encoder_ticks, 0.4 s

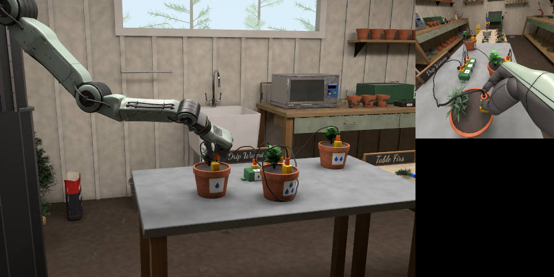R joints -21 38 52 43 -67 -14, 648 414 180, -41 42 -81, 77 64 -6, 2, tips 12 40 147, 23 69 150, 8 54 75, -14 52 67. Torso joints 783. Base. Camera 1406 -779 543, -54 81 -21, 83 56 0
1805,2480,2636,2533,1286,1887,2,12,40,147,23,69,150,8,54,75,-14,52,67,783,0,0,2048

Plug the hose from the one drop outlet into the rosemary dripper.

1805,2486,2607,2539,1303,1870,0,17,58,143,25,53,144,8,54,76,-14,52,68,783,0,0,2048
